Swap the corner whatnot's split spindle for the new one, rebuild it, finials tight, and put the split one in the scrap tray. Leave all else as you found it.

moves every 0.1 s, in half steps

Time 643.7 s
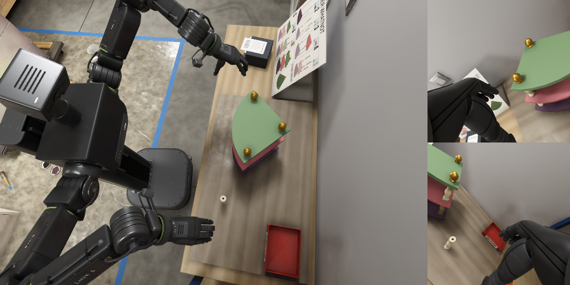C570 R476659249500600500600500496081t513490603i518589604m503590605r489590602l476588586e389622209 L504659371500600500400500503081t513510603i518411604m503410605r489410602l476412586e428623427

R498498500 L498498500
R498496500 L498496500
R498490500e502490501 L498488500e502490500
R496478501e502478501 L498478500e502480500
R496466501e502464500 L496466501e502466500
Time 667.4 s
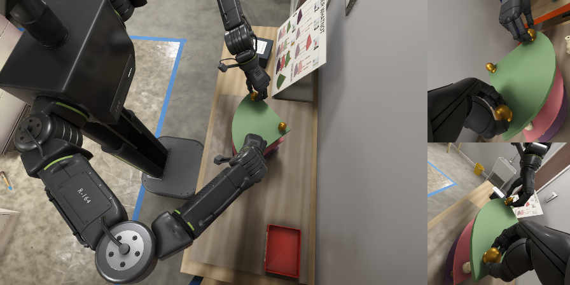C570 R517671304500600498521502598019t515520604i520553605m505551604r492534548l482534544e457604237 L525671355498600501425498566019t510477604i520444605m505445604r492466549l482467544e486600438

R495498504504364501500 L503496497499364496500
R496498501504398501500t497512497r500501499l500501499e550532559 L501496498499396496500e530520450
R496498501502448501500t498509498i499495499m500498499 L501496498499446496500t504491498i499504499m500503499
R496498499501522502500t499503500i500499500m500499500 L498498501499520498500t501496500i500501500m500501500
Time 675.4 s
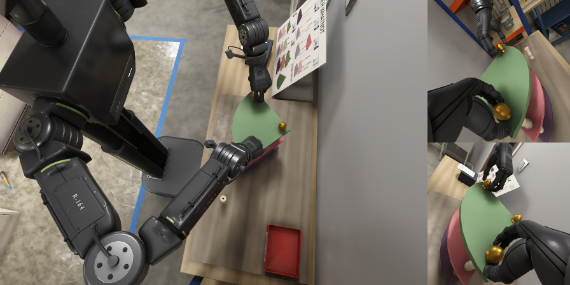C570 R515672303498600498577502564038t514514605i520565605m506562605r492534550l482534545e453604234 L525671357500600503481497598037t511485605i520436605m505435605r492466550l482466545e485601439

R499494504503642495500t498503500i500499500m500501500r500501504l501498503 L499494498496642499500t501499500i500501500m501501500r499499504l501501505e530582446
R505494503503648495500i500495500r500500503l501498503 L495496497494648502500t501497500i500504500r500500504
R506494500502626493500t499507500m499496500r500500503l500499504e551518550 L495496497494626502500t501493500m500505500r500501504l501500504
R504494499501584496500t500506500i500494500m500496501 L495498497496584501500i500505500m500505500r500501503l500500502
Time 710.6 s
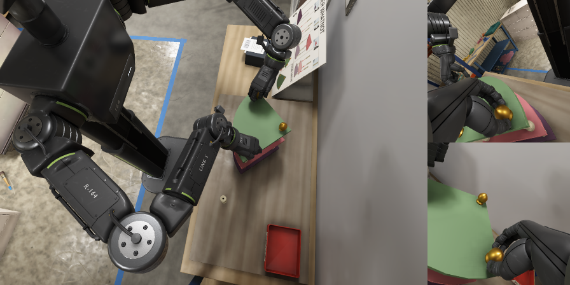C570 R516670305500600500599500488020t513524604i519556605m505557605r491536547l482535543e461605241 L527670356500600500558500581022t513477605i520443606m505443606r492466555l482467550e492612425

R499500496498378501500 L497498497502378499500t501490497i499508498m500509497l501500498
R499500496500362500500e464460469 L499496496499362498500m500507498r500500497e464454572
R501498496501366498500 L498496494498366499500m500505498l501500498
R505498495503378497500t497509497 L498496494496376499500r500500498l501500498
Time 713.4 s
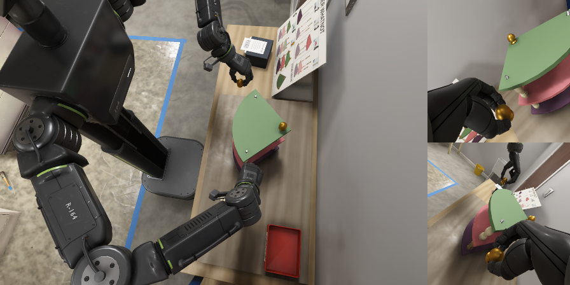C570 R514677282500600499537501593020t511524604i520555605m505557605r491536547l482535543e445610228 L513676372500600500405500532019t513477604i520444605m505446605r492465547l482465542e476607451

R506628498500590500500 L485636519501520502500e496560499
R503622510501580498500e524524518 L488626516500518500500e500556492
R499616517501574498500e514566519 L485618515500518500500t501489497i499507498m501502500r499499500e503554487
R497614519503572497500e495610518 L485616513500516500500e502554485
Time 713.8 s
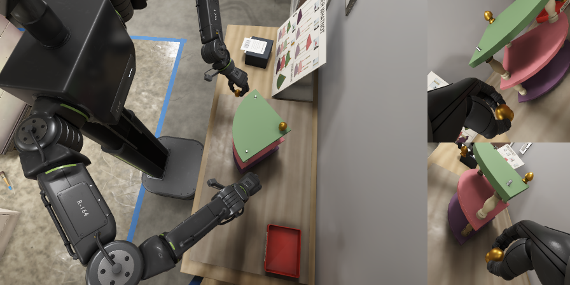C570 R515698281499600499576501565020t512524604i520555605m506557605r491536547l482535543e447614229 L511698375500600500409500541020t513477604i520444605m505446605r492465547l482465542e476617450

R499612519501574498500 L485614513500516500500e503556481
R504610513501574496500 L486612510499516498500e502558479
R507602509499570496500 L489602511499514498500
R504582507499556496500 L490582509500512500500
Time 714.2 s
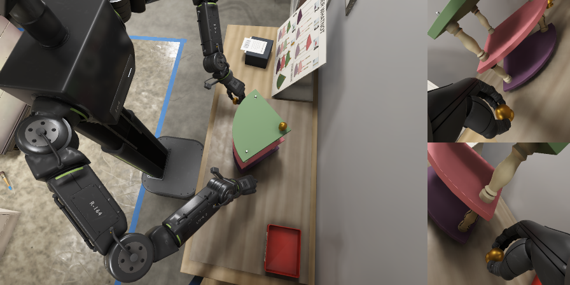C570 R515716284499600500595501531020t512524604i520555605m506557605r491536547l482535543e444634234 L509716377500600500413500549020t513477604i520444605m506445606r491464547l482465542e476626447

R502556506499538498500 L493554506500508500500
R499530504499522498500 L495528504
hold
hold
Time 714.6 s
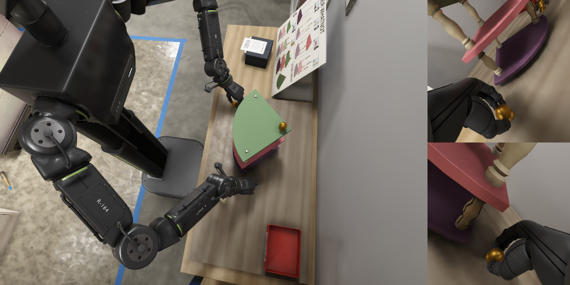C570 R516723284500600501599500514020t512524604i520555605m506557605r491536547l482535543e443642237 L508723378500600500415500553020t513477604i520444605m506445606r491464547l482465542e475630446

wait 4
L499498498
hold
hold
hold
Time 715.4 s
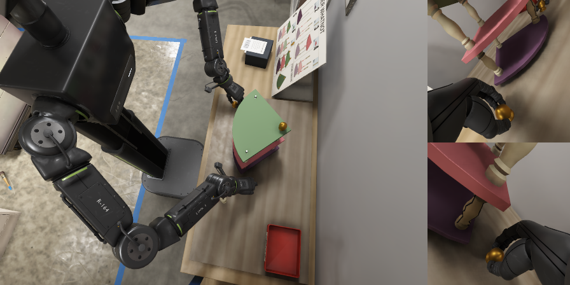C570 R516723284500600500599500514020t512524604i520555605m506557605r491536547l482535543e443642237 L509723377500600500415500552020t513477604i520444605m506445606r491464547l482465542e476630446

R494510502 L494512500
R490522503498500501500 L489524499
R490526503 L489528499
R493522504t501508498i500496499m500496499 L492522500t501492498i499506498
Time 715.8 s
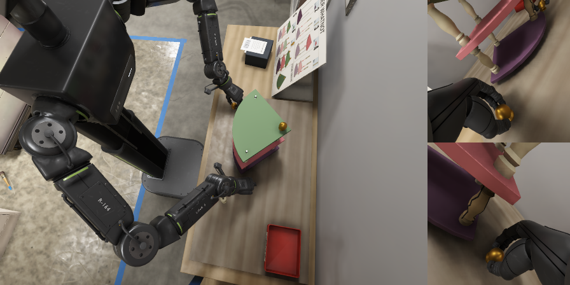C570 R515726285500600500599500514020t512524604i520555605m506557605r491536547l482535543e443644238 L508726377500600500415500552020t513477604i520444605m506445606r491464547l482465542e475632445

R496514501t500503500i500499500m500499500 L494514500t500497500i500502500m500501500
R498508501t500499500i500501500m500501500 L496508501t500501500i500499500m500499500
Rt500499500i499501500m500501500 Lt500501500i500499500m500498500
R498500501t500498500i500502500m500502500 Lt500502500i500498500m500498500
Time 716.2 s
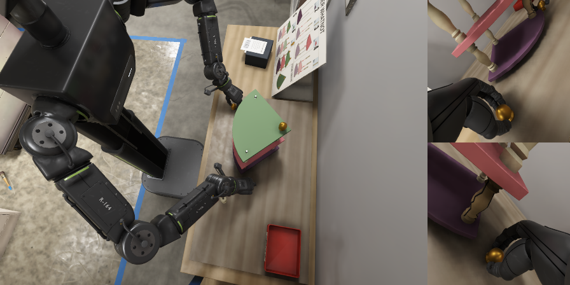C570 R515728285500600499599500514023t512522604i520557605m506559605r491536547l482535543e443645239 L507728377500600500415500552023t513479604i521443605m506444606r491464547l482465542e475633444

Rt500498500i500503500m500503500 Lt500502500i500497500m500497500
Rt500494500i500507500m500506500r500499501l500500501 Lt500505500i500494500m500493500r500501501l500500501
Rt500491500i500509500m500508500r500499504l500499503 Lt500509500i500492500m500490499r500502503
Rt500492500m500505500r500499503 Lt500507500i499493500r500502505l500501503
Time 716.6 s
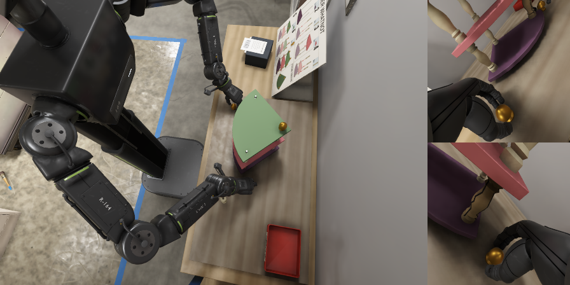C570 R515728285500600499599500514037t512516604i520565606m506565605r491535549l482534545e443645239 L507728377500600500415500552036t512485604i521436605m506436605r491466549l481465543e475633444

Rr501498504l501499504 Lt500505500l501502505
Rr500499504l501499503
R496484501500498500500l501499503 L498484501500502500500r500500502l500500502
R496458499r500501503 L498458499l500500501
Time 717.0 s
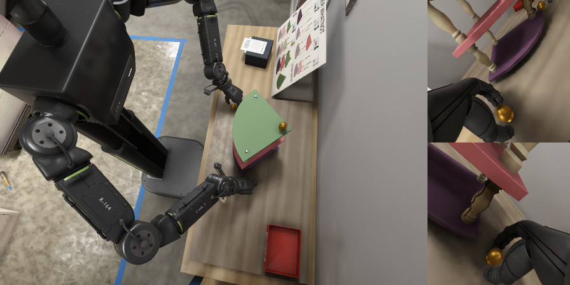C570 R515728285500600499599500514042t512513604i520567606m506566605r492534553l482533548e443645239 L507728377500600500415500553042t512488604i520433605m506433605r491466552l482467548e475633444

R477438500486484496500t500502500i500499500m500499500r500500502l500500502 L497420497499506498500r500500502l500500501e505446519
R444436501466460491500t501507499i500497499m500497499r500500501l500500501 L495386489499514498500e506422527
R405444502444432485500t500502500i500498500m500498500r500500501 L493356483500524500500r500500502l500500501
R374456502426410481500t500503500e460458455 L491336476500532500500l500500501e495398535
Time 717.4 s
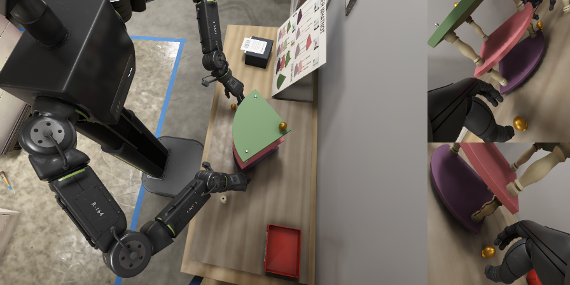C570 R506718284508598481593500536036t513516604i520565605m506564605r492534555l482533550e440639233 L507709376501600500420500559042t512488604i520433605m506433605r491466555l482467549e475623449

R364462505415396478500t500506500i500497500m500497500r500500499l500500499e464462460 L490324472501536502500e483402534
R369464514409390478500t500501500i500499500m500499500r500499500l501500500e473470472 L489318468500538500500l501500501
R392458528404390477500t500498500i500499500r500500501e494480487 L492322465500540500500e483412521
R424450546402392476500r500500501l500500501e525488508 L499330459500542500500e490416507
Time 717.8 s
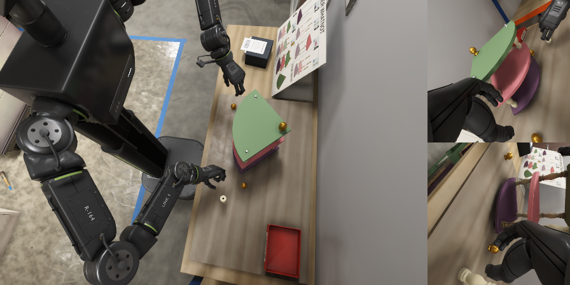C570 R488711286541577450558520579033t513517604i520563605m506563605r492533556l483533550e434634228 L506681371501600500433500574042t512488604i520433605m506433605r491466555l482467550e473607454

R458442566400394476500e563494532 L511348449499542502500
R493432585399396474500e588500554 L525368435499542502500
R517426597397400475500e593508565 L543394417499540502500
R529424602395402473500e590512575 L562420402500540500500
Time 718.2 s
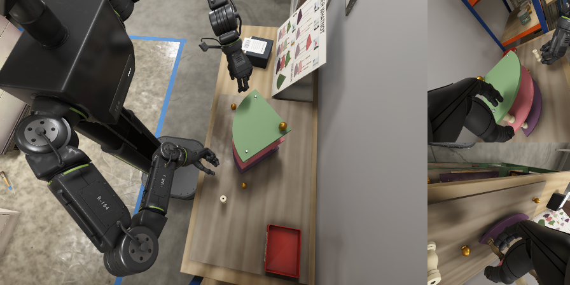C570 R487701297575544450521555581035t513515604i520563605m506563605r492534556l482533550e445634234 L510662362500600500450500586042t512488604i520433605m506433605r491466555l482467550e476595450

R530426598397410475500e566528571 L569446391500538500500
R525434589409420478500e492582546 L570468393499534498500
R522440577419430479500e420632533 L569484398498530499500
R521444567424436482500e381654534 L573494396498528499500
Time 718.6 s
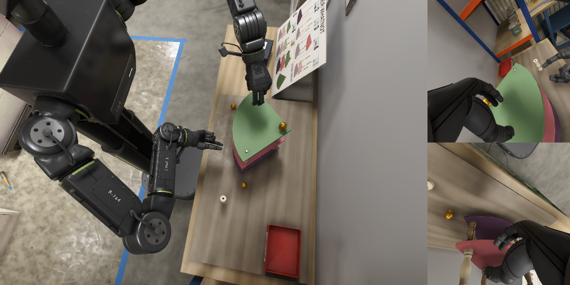C570 R492689313596513477499588547035t513515604i520563605m506563605r492534556l482533550e449644243 L522656346500600501468499595042t512488604i520433605m506433605r491466555l482467550e487591434

R523444558424438480500e383640550 L587502388498530499500
R522450550430444480500e410606557 L599512393499532498500
R522460540443454483500e441572548 L603526417500532500500
R516474527461468486500e466542534 L593536447498526501500
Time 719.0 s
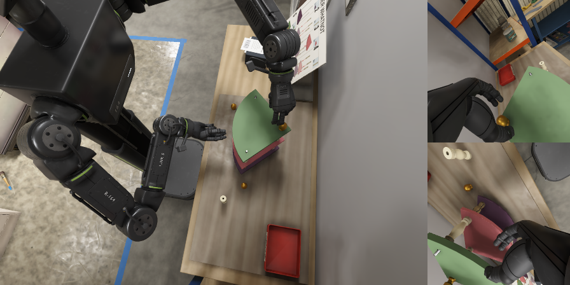C570 R497680324600500509499600507035t513515604i520563605m506563605r492534556l482533550e433663251 L539657328500600501487499599042t512488604i520433605m506433605r491466555l482467550e496599414

R507484517e483520519 L572536474498520501500
R500492508 L547528489498512499500
hold
L507508502
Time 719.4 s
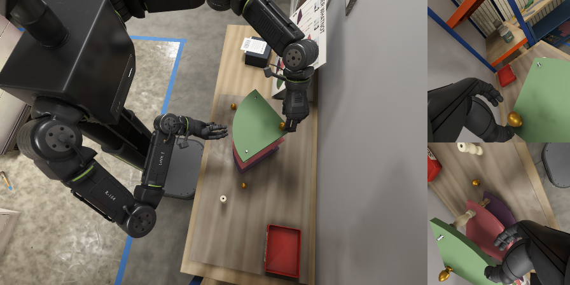C570 R497678325599498514502600500035t513515604i520563605m506563605r492534556l482533550e431666253 L547661326499600500494500600042t512488604i520433605m506433605r491466555l482467550e498606403

hold
hold
hold
hold
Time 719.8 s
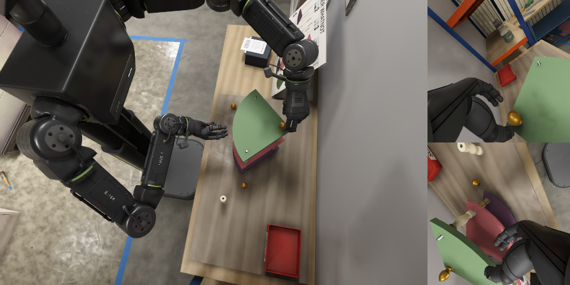C570 R497678325599498514502600501035t513515604i520563605m506563605r492534556l482533550e431666253 L547662326500600500494500600042t512488604i520433605m506433605r491466555l482467550e498607403

R498498501498500501500
hold
L497498503
hold
